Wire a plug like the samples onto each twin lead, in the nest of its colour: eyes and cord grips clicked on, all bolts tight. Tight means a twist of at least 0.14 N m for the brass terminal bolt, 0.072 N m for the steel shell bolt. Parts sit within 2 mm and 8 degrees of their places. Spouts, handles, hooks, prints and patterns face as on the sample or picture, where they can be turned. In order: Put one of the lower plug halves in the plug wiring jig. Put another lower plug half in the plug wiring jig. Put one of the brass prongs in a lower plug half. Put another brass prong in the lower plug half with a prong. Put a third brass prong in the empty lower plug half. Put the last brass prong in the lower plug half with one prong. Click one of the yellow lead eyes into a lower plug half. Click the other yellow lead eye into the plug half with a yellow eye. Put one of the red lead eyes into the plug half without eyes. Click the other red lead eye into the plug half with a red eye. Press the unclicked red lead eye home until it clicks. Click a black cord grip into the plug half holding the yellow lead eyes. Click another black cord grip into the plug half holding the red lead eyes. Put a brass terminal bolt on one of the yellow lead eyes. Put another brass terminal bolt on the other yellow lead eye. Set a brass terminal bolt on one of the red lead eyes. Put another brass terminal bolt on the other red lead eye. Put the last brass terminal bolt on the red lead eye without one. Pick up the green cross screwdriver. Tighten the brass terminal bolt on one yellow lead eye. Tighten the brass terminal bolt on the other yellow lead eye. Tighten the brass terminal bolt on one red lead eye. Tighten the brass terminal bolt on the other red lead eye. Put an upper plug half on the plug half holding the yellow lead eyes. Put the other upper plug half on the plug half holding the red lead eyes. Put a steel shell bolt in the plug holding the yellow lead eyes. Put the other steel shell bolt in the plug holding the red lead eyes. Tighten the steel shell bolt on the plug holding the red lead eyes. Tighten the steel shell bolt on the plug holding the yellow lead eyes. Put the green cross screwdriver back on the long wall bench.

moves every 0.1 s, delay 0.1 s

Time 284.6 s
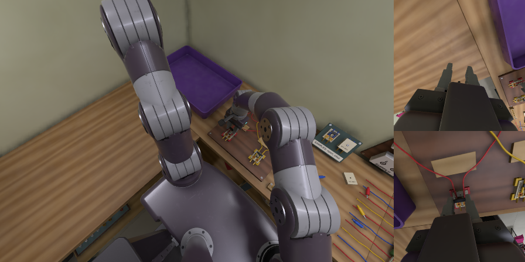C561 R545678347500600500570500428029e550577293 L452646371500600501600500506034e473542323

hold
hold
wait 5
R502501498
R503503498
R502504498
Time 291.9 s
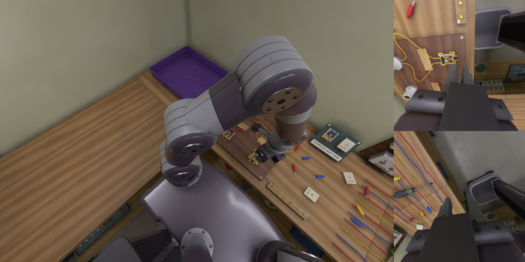C561 R633648193500600500410500456040e589539210 L567657301501600502409501459016e527543296

R512496475499509500500 L508507461499537500500
R508497484499506500500 L521511467498535500500
R504498491499503500500 L533516470498532500500
R502499496 L531524477499525499500
L522529485499517499500
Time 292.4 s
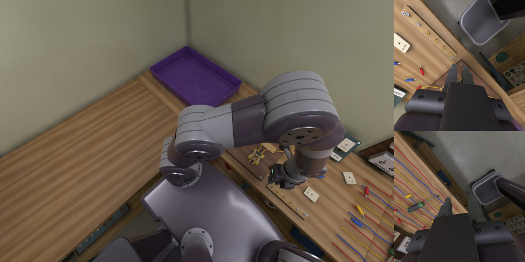C561 R638647183499600500405499468040e592541204 L578664282500600501402500522016e536549286

L512528492499510499500
L504524497
L501517499500501499500
L500510500
L500504500
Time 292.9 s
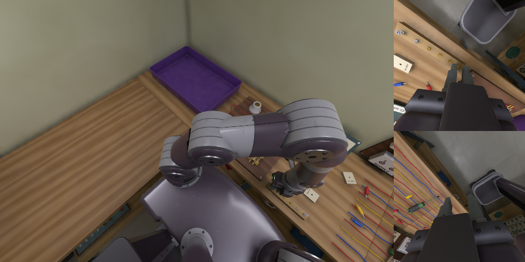C561 R638647183499600500405499468040e592541204 L583677278500600500406500535016e547560282

hold
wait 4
R498499501 L498500501
hold
L499499501
hold
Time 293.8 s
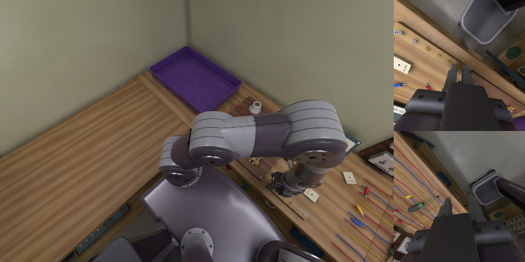C561 R637647183499600500405499468040e592541204 L582678279501600500406501535016e547561283

hold
hold
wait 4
L499504500
L499508501
L499511501
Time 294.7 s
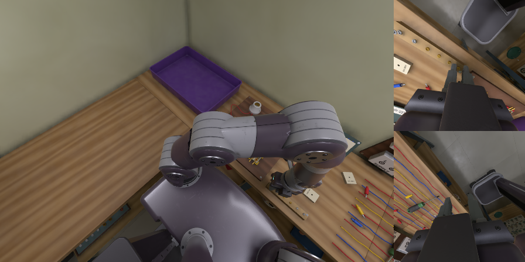C561 R637647183499600500405499468040e592541204 L583679279501600500406501535016e548561283

L498511501500501499500
L499508500
L499505500
L499503500
hold
